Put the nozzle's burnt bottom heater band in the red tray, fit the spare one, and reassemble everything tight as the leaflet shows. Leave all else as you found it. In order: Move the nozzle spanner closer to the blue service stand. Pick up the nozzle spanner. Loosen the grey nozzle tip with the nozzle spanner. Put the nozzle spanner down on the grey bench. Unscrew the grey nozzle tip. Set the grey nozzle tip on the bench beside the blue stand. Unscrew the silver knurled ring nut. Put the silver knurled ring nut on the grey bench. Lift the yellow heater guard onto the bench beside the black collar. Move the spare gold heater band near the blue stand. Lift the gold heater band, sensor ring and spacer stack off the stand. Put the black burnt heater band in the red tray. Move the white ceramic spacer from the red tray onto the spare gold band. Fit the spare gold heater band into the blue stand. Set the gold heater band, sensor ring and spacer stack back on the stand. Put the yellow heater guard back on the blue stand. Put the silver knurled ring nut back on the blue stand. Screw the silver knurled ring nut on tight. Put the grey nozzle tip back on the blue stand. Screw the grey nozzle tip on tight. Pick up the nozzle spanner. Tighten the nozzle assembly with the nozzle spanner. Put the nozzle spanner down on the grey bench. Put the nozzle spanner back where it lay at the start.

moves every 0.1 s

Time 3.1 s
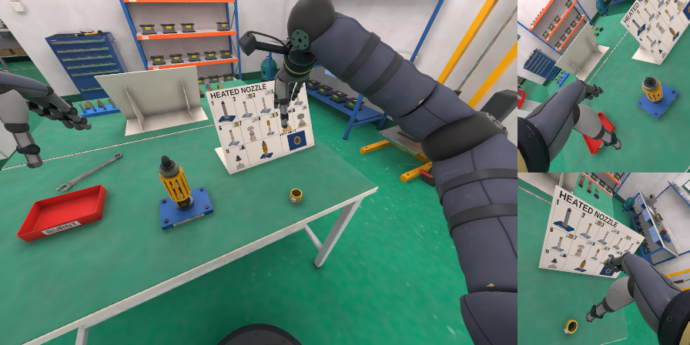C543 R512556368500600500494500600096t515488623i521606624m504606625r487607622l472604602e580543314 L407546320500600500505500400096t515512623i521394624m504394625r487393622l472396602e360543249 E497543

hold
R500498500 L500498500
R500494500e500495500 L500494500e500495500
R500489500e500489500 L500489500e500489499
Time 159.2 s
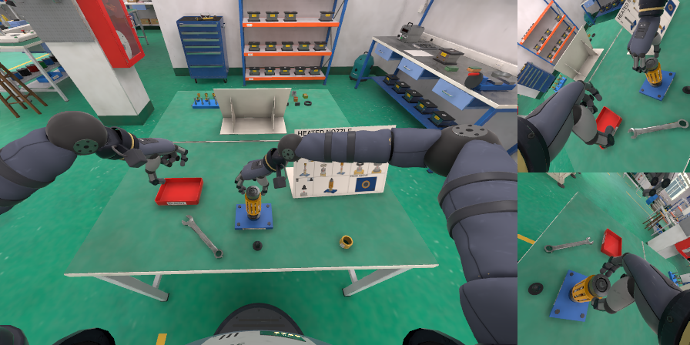C548 R492627342500600500403500523053t515513624i524581625m507581625r490540566l479539559e586555310 L437596334500600500450500413038t515490614i515417615m507456574r490460566l479461560e365570264 E500548

R501500499499530500500e503489499
R500499499500530500500
R500500500500530500500
R500500500500535500500
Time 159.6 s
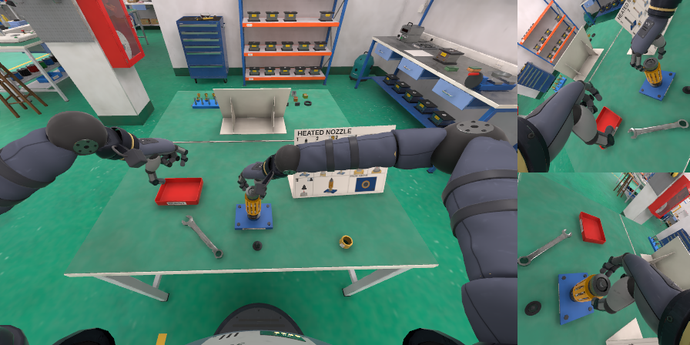C548 R492627341500600499422500563053t515513624i524581625m507581625r490540566l479539559e586553310 L437596334500600500450500413038t515490614i515417615m507456574r490460566l479461560e365570264 E500548

R499500500500542500500
R499499501501548500500
R499500501501551500500e467514511
R499500500500553500500
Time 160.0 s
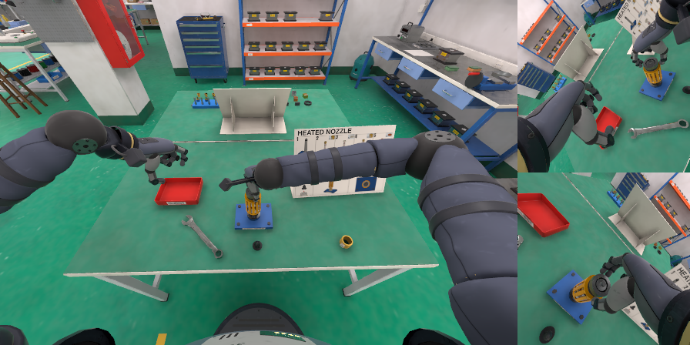C548 R491626342499600500481499598053t515513624i524581625m507581625r490540566l479539559e578560313 L437595334500600500451500413038t515490614i515417615m507456574r490460566l479461560e364569265 E500548

R499499500500554499500
R500500500500554499500e452515507
R500501499500554499500e452513504
R501501499499553499500e453501503
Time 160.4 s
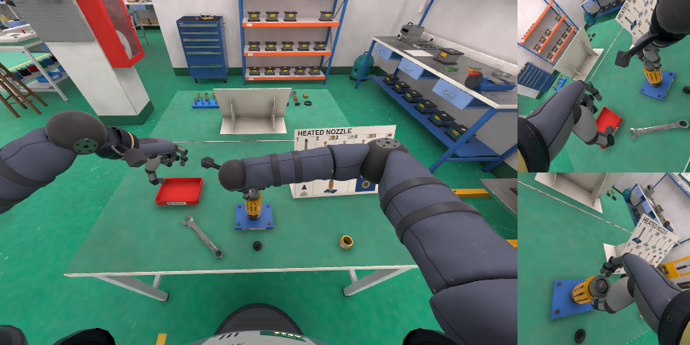C548 R491627342499600501557500582053t515513624i524581625m507581625r490540566l479539559e560567316 L437595334500600500450500413038t515490614i515417615m507456574r490460566l479461560e365570264 E500548

R500501498499553499500e453483503
R500499499499542499500e462477502
R500498500499522499500
hold
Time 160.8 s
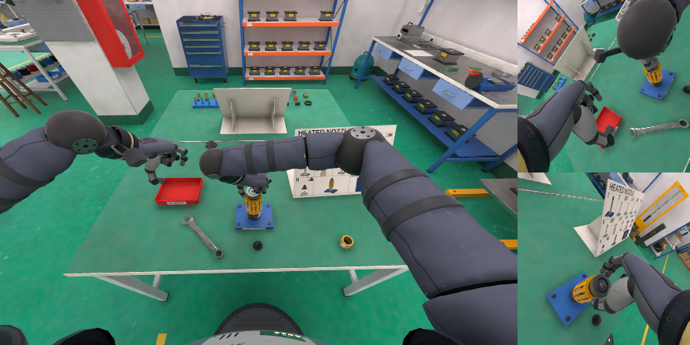C548 R492626342500600501588500547053t515513624i524581625m507581625r490540566l479539559e546560317 L437595334500600500451500413038t515490614i515417615m507456574r490460566l479461560e365570264 E500548

hold
Rt500509500i500492500m500492500
Rt500503500i500498500m500499500
Rt500513498i499494499m500494499r500500498l500500499
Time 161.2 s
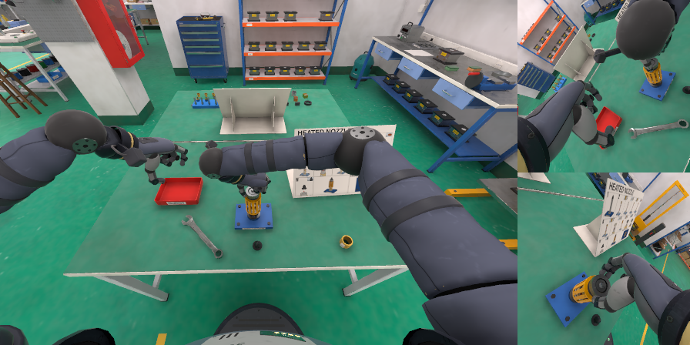C548 R491626342500600500588500547045t515516625i524576625m507576625r490540566l479539559e545561317 L437595334500600500451500413038t515490614i515417615m507456574r490460566l479461560e364570265 E500548

Rt501523495i499491498m499492497r500500497l500500497
Rt502530492i499486498m499487496r500500497
Rr500500497l501500497
Rt503530491i499484497m500486496r500500497
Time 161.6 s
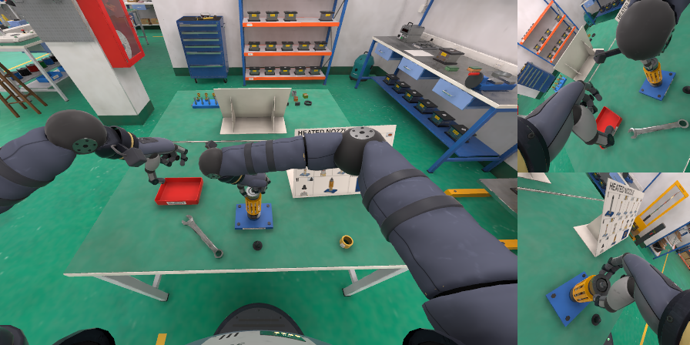C548 R491627341500600500588500547040t515520624i524575625m506574624r490540562l479539556e545561317 L437595334500600500450500413038t515490614i515417615m507456574r490460566l479461560e365570265 E500548

R501500500m500486497r500500497l501501498
Rt503531491r500500497l500500498
Rl500500498
Rr500501497l500500498
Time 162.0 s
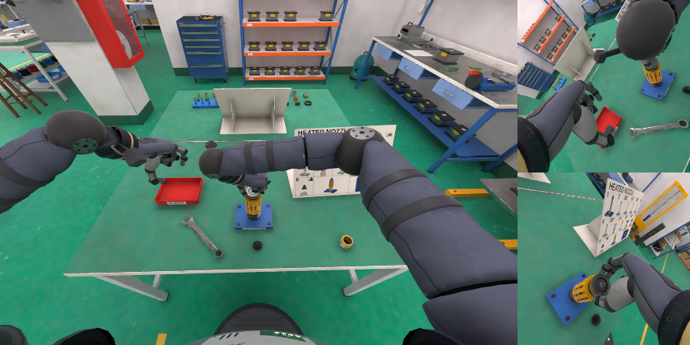C548 R492626341500600500588500547040t515520624i524574625m506574625r490540559l479540553e545561317 L437595334500600500450500413038t515490614i515417615m507456574r490460566l479461560e365570265 E500548

R501500501500488500500
R501500501500467500500
R501500501500452500500i498485497r499501499l500501499e530480502
R501500501500447500500
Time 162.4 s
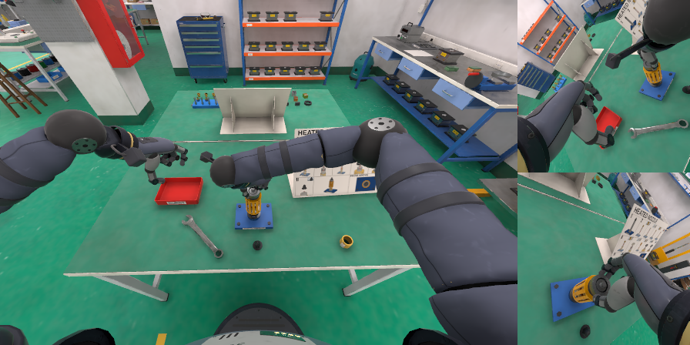C548 R491626342500600500555500584040t515519624i524574625m506574625r490541557l479541552e553556317 L437595334500600500450500413038t515490614i515417615m507456574r490460566l479461560e365570265 E500548

R501500501500447500500
R501500500500447501500r500502499l500501499e545484495
R501500500500446501500 Le500499499
R501501500500446500500e541487490
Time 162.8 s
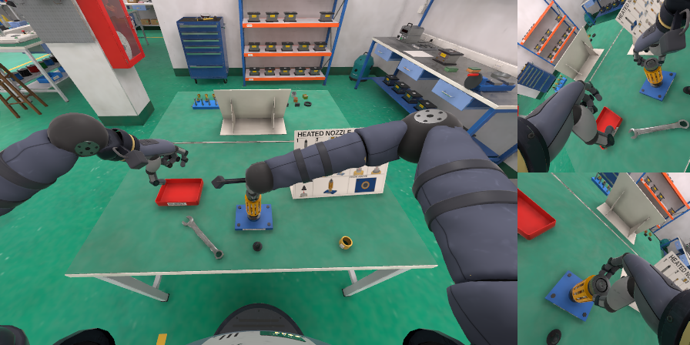C548 R492628341500600500490500599040t516519624i524574625m506574625r490543556l478542551e570551315 L437596334500600501451501413038t515490614i515417615m507456574r490460566l479461560e365570264 E500548

R500500500500447500500
R500501500499450501500e526482490
R500501500499456501500
R500501499500467501500e501476496
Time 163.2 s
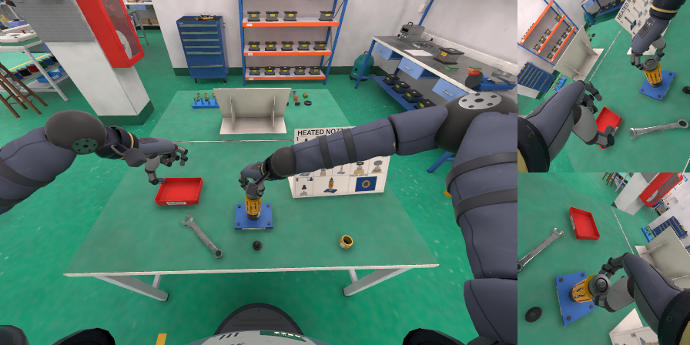C548 R491626341500600500423500564040t516520624i524575625m506574625r490543556l478542551e580542311 L437595334500600500451500413038t515490614i515417615m507456574r490460566l479461560e365570265 E500548

R500501499500476501500
R500501499499480500500
R500501500500481500500
R500500501500481500500e505511501
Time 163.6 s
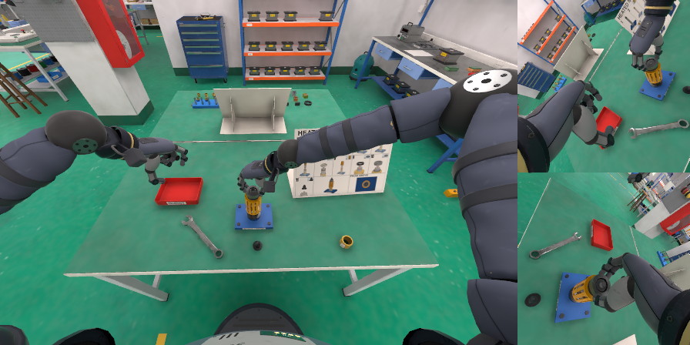C548 R492626341500600500409500541040t515520624i524575625m506574625r490543556l478542551e577534311 L437595334500600500451500413038t515490614i515417615m507456574r490460566l479461560e365570265 E500548

R500500500500478500500e519539501
R500501500500474500500e521555500
R500501500500471500500e513557499 Le500501500
R500500500500468500500e500553500
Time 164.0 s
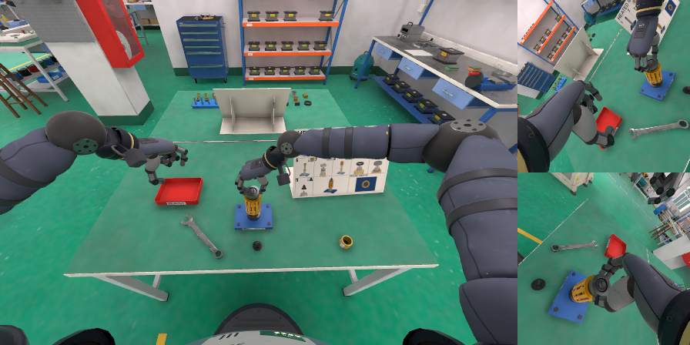C548 R491626341500600500400500501040t516520624i524575625m506574625r490543556l478542551e584553311 L437595334500600500451500413038t515490614i515417615m507456574r490460566l479461560e364570264 E500548

R500501500500460500500
R500501500500452500500
R500501500500447500500
R500501500500446499500
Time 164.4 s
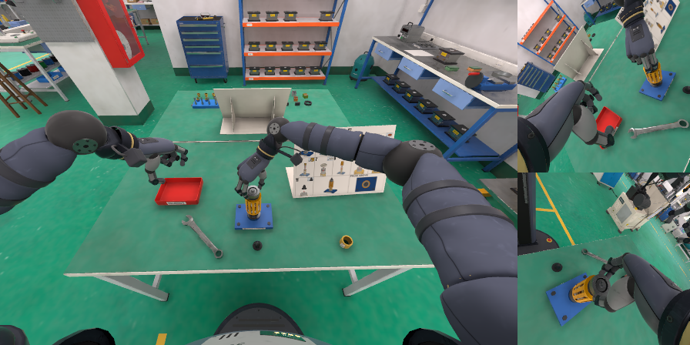C548 R491626342499600500423499436040t516520624i524575625m506574625r490543556l478542551e573566313 L437595334500600500451500413038t515490614i515417615m507456574r490460566l479461560e365570265 E500548

R500501500500446499500e442500510
R500501500500446499500
R501501500500446499500
R501501500501446499500e448493498
